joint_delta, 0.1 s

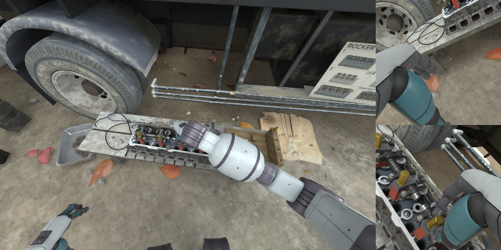R joints 59 29 -52 116 9 -78 45, 631 -10 519, 0 -1 -100, 97 23 0, 6, tips 19 41 152, 30 78 154, 9 56 87. L joints -28 31 25 135 30 -37 10, 282 423 493, 0 0 -100, -100 0 0, 119, tips 21 13 152, 30 -130 154, 6 -130 154. Torso joints 253. Base. Head -6 55. Camera 257 -7 1188, 57 -6 -82, -10 -100 0

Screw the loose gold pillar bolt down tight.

R500500500500500500500494t490508500i509492500m500500499 B500500500
